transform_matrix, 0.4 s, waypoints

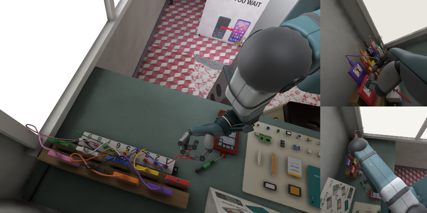R 234 -390 991, 80 -51 -32, -53 -85 3, 2, tips 19 34 106, 18 57 109, 6 45 62. Base. Camera 343 -538 1599, -43 13 -89, 14 99 7
matrix: 0.288 -0.529 0.798 0.234 -0.141 -0.848 -0.511 -0.390 0.947 0.035 -0.319 0.991; gripper: 0.002; thumb: 0.019 0.034 0.106; index: 0.018 0.057 0.109; middle: 0.006 0.045 0.062
base: 0.000 0.000 0.000

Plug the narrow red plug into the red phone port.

matrix: 0.136 -0.483 0.865 0.280 0.024 -0.871 -0.491 -0.412 0.990 0.087 -0.107 0.987; gripper: 0.000; thumb: 0.019 0.041 0.102; index: 0.019 0.050 0.105; middle: 0.006 0.045 0.063
